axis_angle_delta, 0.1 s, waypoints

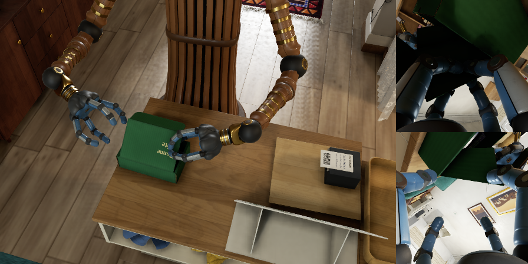R 723 -191 1000, 43 83 -35, 8 35 93, 118, tips 0 -69 179, 69 0 179, 0 68 179, -69 0 179. L 739 45 970, 26 -92 -28, 14 32 -94, 11, tips 0 15 176, 12 3 171, -2 -15 171, -14 0 175. Base. Camera 1537 283 2119, -61 -11 -78, -19 98 1

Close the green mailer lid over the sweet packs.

right position: 0.1 -0.5 1.2; rotation: -0.51 0.76 0.40 3.9; gripper: 16.2; thumb: 0.0 -2.3 0.0; index: 2.4 0.0 0.0; middle: 0.0 2.5 0.0; ring: -2.3 0.0 0.0
left position: 0.1 0.0 0.0; rotation: -0.49 0.49 -0.72 0.3; gripper: 0.0; thumb: -0.2 -0.6 -0.3; index: -1.1 -0.4 -0.8; middle: 0.5 0.9 -0.5; ring: 0.9 0.9 -0.6
base: 0.0 0.0 0.0
